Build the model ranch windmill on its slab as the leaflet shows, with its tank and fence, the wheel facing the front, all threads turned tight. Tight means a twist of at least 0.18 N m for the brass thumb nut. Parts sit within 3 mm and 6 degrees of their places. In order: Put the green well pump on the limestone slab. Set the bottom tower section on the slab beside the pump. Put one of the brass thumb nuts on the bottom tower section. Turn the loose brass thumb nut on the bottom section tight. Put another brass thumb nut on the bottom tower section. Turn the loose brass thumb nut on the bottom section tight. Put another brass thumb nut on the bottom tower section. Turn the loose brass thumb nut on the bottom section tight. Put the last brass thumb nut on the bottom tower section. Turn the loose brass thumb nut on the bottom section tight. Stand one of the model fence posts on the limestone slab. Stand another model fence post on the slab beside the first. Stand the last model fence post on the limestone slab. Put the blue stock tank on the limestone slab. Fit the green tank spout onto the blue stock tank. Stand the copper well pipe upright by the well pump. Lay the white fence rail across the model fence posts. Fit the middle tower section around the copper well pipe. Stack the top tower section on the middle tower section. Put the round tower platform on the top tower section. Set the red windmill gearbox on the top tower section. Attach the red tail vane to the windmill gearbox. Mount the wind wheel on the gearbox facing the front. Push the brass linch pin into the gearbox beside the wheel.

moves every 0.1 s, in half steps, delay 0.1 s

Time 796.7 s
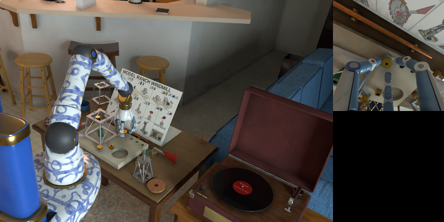C531 R468738588501600502577500436040t500469647i524514647m477511646e431618543

R521500530
R544500525t500505499m499502500
R538500523
R505500539t500510498
R472500538t500508498
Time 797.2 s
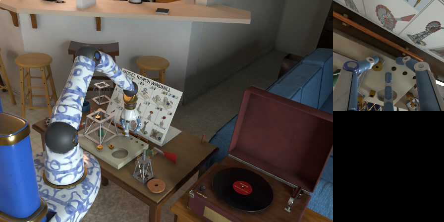C531 R474738594501600501577500436041t500471647i524514647m476514646e434624547

R457500510t500501500
R461498501t500498501
R463498520t500497501m499496500
R479500515
R504502476m506490499
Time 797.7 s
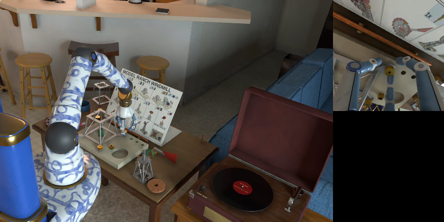C531 R466738599501600501577500436045t500473647i524514647m471523648e429624547

R523500441m508490498
R524498429
R514500458m501499500
R510500505m499502500
R521500530t500504499
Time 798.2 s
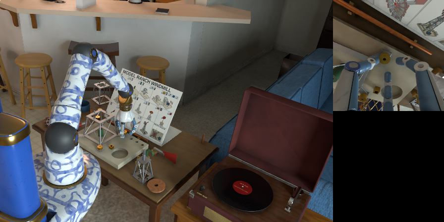C531 R468738588501600502577500436041t500468648i524514647m477512647e431619544

R541500524t500505499
R538500523t500507498
R505500539t500509497
R472500538t500508497
R457500510t500501500
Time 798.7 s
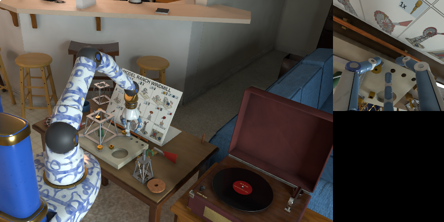C531 R474738596501600501577500436039t500473646i524514647m476514647e434624547

R460500499t500498501
R463500520m499496500
R479500515t500498501
R504500476m506490498
R516500457m508490497
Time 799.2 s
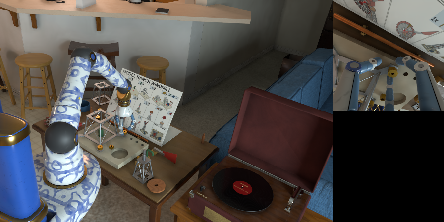C531 R465738599501600501577500436044t500473647i524514647m471519648e429623547

R511500472
Rm501499500
Rm499502501
R500498500
hold
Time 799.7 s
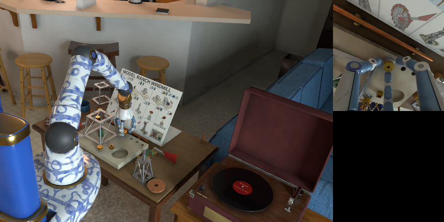C531 R467738594501600501577500436039t500472647i524514647m476513646e430621546

R501500494
R508500471
R515498456
R514498484
R514500522
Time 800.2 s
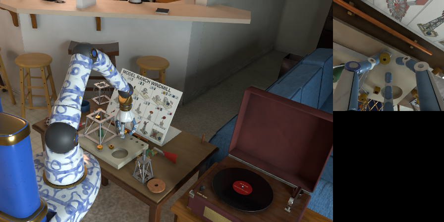C531 R468738588501600502577500436042t500468648i524514647m476514647e431619544

R531500530t500505498
R545500519t500506498
R523500530t500508498
R487500543t500509497
R462500526t500503499
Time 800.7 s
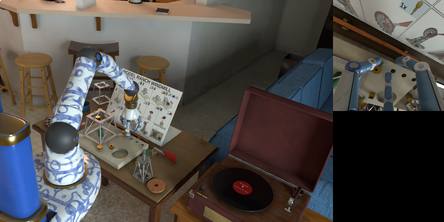C531 R473738597501600501577500436038t500474646i524514647m476514647e433624547

R458500497t500499500
R462500507t500497501
R468500524m500495500
R490500499m503492499
R513500457m508489498
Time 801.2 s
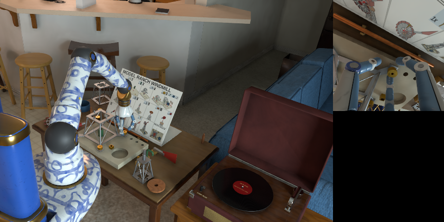C531 R465738599501600501577500436044t500472646i524514647m471518648e429624547

R524500433m507491497
R520498438m503497499
R513500483m500501500
R513500525m499503501
R532500532t500504499
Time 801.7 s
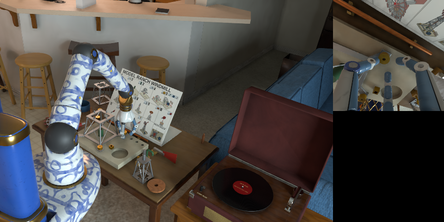C531 R469738590501600501577500436041t500468647i524514647m477512646e432620544

R546500521t500505499
R522500529t500507499
R486500542t500508498
R462500526t500503500
R458500500t500499500
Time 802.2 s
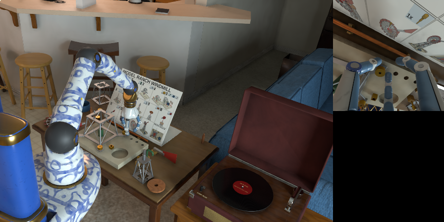C531 R471738598501600501577500436038t500474646i524514647m476515647e433625547

R462498507
R468500524t500498500m499496499
R490500499m503493498
R514500458m508489497
R524498433m507490497
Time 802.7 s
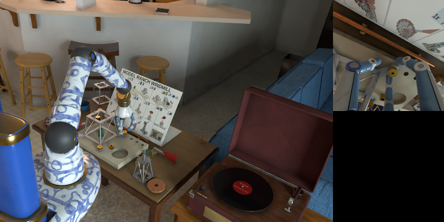C531 R466738595501600501577500436041t500472647i524514647m475516647e430622546

R520498438m502496499
R512500481m500500501
R514500522m499503501
R532500532t500504499
R546500521t500505499
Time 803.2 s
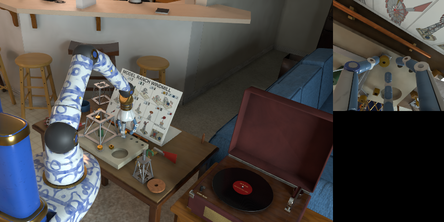C531 R470738592501600501577500436043t500467648i524514647m476514647e433621545

R523500530t500507498
R487500543t500509498
R462500526t500503499
R460500499t500499500
R462498507
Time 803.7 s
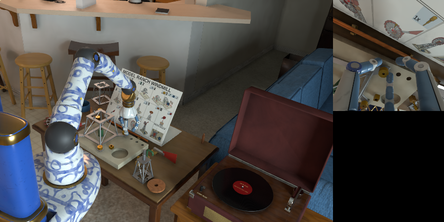C531 R469738597501600501577500436040t500474646i524514647m478520647e431624547

R468500524t500498501m499495500
R489502497
R513500457m508488498
R524498433m507489497
R519498439m502496499
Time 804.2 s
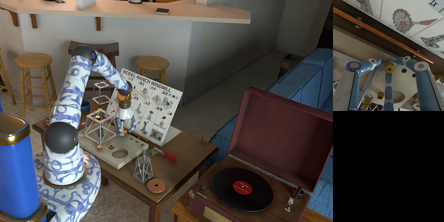C531 R468738591501600502577500436039t500472647i524514647m476513647e431620545

R513500483m500501500
R514500522t500503499
R532500529t500504499
R548500517t500505498
R540500504t500508498
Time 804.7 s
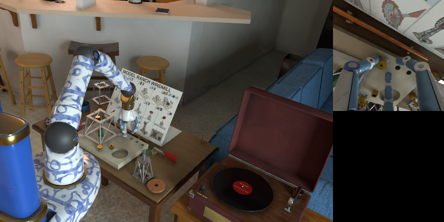C531 R473738593501600501577500436043t500466648i524514647m476514646e434622546

Rt500509497
Rt500508498
hold
R496500505
R484500527t500500499
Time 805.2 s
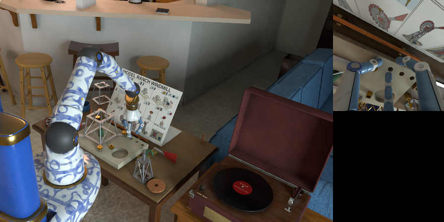C531 R476739593501600501577500436036t500477645i524514647m476514646e435623546

R471500544t500498500
R462500526t500496501
R460500499
R460498508t500497501
R466498526m498496500
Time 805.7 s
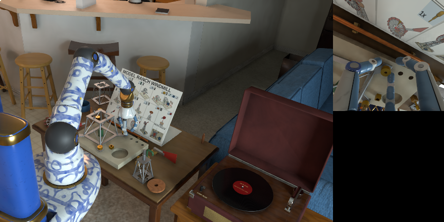C531 R467738598501600501577500436043t500473646i524514647m475523647e430624547

R489500497m502491499
R513500457m508488498
R524500433m507488498
R520500438m502496499
R513500483m499500500
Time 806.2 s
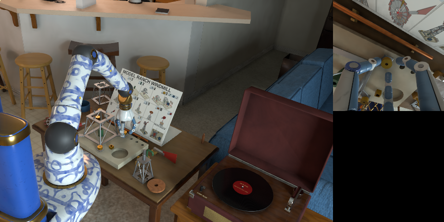C531 R468739590501600502577500436040t500471647i524514647m476512647e431620545

R514500522t500503500m499503500
R532500529t500504500
R546500521t500505499
R523500530t500508498
R487500543t500509498
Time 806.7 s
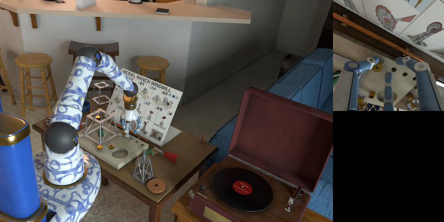C531 R474739595501600501577500436040t500471647i524514647m476514646e435624547

R462500526t500502499
R460500499t500499500
R462498507t500497500
R466498526m499496500
R489500497m503492499
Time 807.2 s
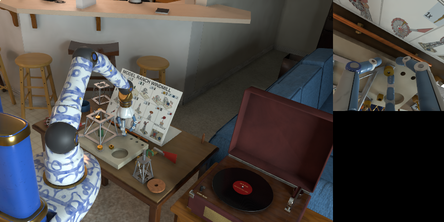C531 R465738599501600501577500436047t500472646i524514647m469524648e429625548

R513500457m509488498
R524500433m508489498
R520500438m502495499
R513500483m499500500
R512500523t500504500m499503500
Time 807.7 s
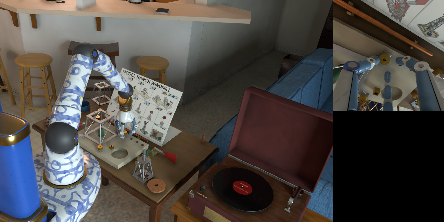C531 R468739589501600502577500436041t500468647i524514647m477511646e432619544

R531500530
R546498521t500506499
R523498530
R487500543t500508498
R462500526t500502499
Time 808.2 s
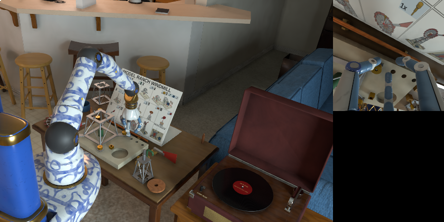C531 R473739597501600501577500436038t500474646i524514647m476514646e434625548

R458500497t500499500
R462498507
R466500526t500498501
R490502499m501489499
R511500458m507486498
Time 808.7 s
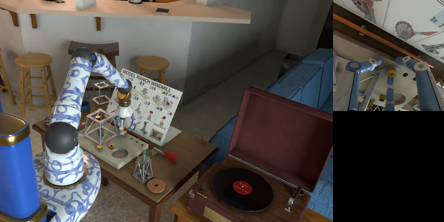C531 R465739599501600501577499436045t500472647i524514647m470519648e429624548

R523498434m508490498
R520498438m504497499e509474480
R513500480m501502500
R514500522t500504499
R532500529t500505498
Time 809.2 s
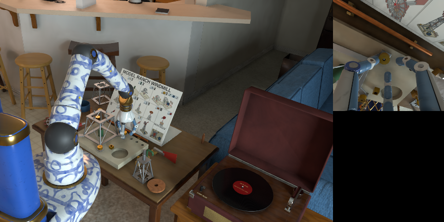C531 R469739591501600501577500436041t500468648i524514647m477513646e431620545

R546500521
R523500530t500507498m499501500
R489500542t500509497
R462500526500500500500t500502500
R458498500t500499501
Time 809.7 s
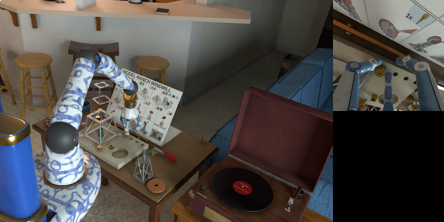C531 R471739598501600501577500436038t500475645i524514647m477517646e432625548

R460498508
R464500529m497495501
R475500527t500499500m496489501
R483500515m498480500
Rm500474499
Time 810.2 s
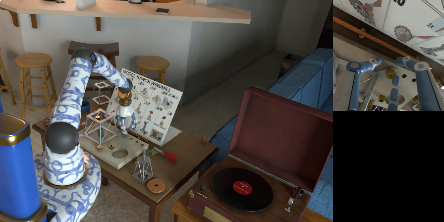C531 R466738601502600501577499437050t500472647i524514647m476537647e429626549

Rm501470498
R488502503m502467497
R489504479502504503500m503465496
R490506454502506503500m503463495
R497504438m501465494
R513500440m501482495
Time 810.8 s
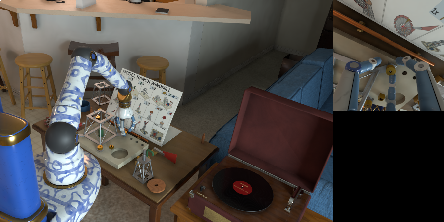C531 R465739595500600502577501436037t500472647i524514647m477506645e429621546

R513500480m498506502
R512500523m496512505
R528502530m496513505
R542500519m499510502
R518498529
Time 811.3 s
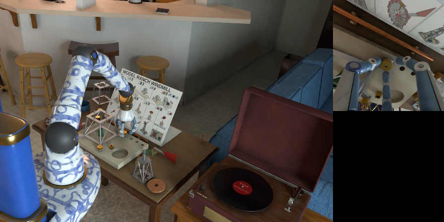C531 R470739593500600501576501435040t500471647i524514647m475509646e433623547

R485498544
R462500526
R459500495
R469500480m502493500
R482500478m502490500
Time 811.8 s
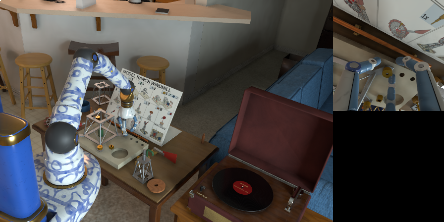C531 R466739597500600501576501435043t500472647i524514647m475521647e429623547

R497500483m502493499
Rm499497500
hold
Rm499501500
Rt500503500i497498500m503499500
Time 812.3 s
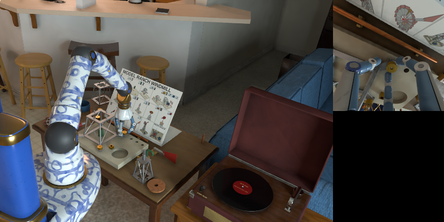C531 R465739595500600501576501435040t500472647i524514647m476513647e429622546

R501498497500492500500t500505500i495497500m505498500
R507498496499484503500t500505500
R510500494498480504500t500505500i495497500m505498500
R510500494496478505500t500505500i495497500m505497500
R506498499495474508500t500505500i495497500m505497500
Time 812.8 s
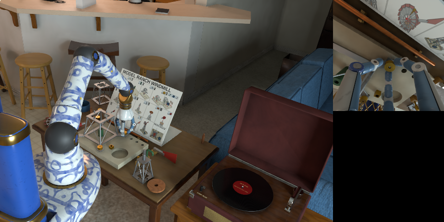C531 R466739594497600499584502446026t500479647i518511647m482511647e433622546

R503498501494468509500t500505500i499500500m505497500
R501500502494464509500t500501500i500500499m505497500
R501500502494466509500t500506497i492495496m507496496
R503500501494478506500t500515493i479487488m519490488
Rt500523486i469481478m530485477
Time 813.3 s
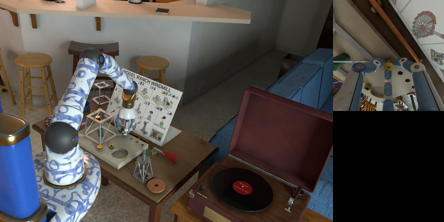C531 R467739593491599492596506471020t500482646i516510647m485506647e438625547

Rt500523487
Rt500517491i477485485m524491485
R500498500
Rm524492485
Rt500517491i476484485m525491485
Rt500518490i476484484m526491484
hold
Rt500519490i475483483m527491483
Ri474482482m528491482
Rt500520489
Ri473482481m529490481
Rt500521488m530490480
Ri472481480
hold
R500498500500502500500
R500498500500514500500
